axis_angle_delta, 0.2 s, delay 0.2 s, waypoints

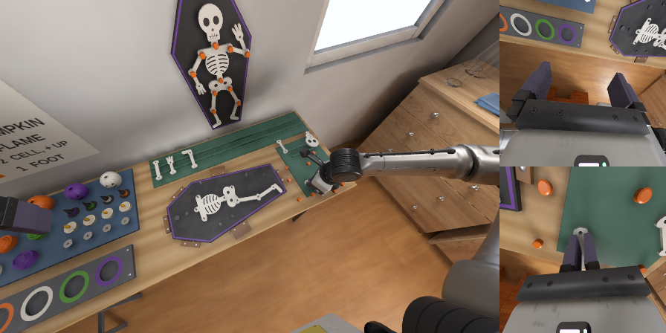R 377 -318 22, 16 11 -98, 56 -83 0, 9. L 372 319 319, 0 0 -100, 9 -100 0, 94. Camera 222 -21 583, 46 -16 -87, -32 -95 0

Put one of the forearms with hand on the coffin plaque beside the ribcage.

right position: 0.0 0.6 1.9; rotation: -0.15 0.05 -0.99 0.6; gripper: 0.0
left position: 0.0 -0.1 0.0
